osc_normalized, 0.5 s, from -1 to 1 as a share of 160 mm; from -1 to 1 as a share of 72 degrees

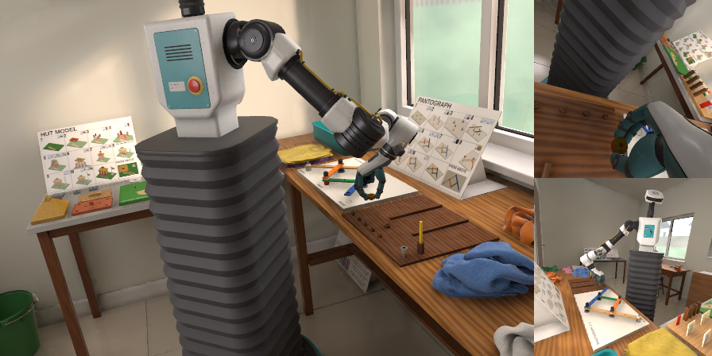R 266 -373 61, 0 -1 -100, -24 97 -1, 18, tips 15 30 124, 24 63 125, 6 63 124, -10 40 61, -21 40 55. Base. Camera -1046 -724 634, 83 45 -34, 44 -89 -12

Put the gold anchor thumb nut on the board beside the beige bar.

[0.365, -0.060, 0.157, 0.002, 0.000, -0.260, 0.94, 0.003, 0.032, -0.013, -0.006, -0.022, -0.007, 0.001, -0.012, -0.004, 0.001, 0.006, -0.016, -0.005, 0.009, -0.022, 0.000, 0.000, 0.000]
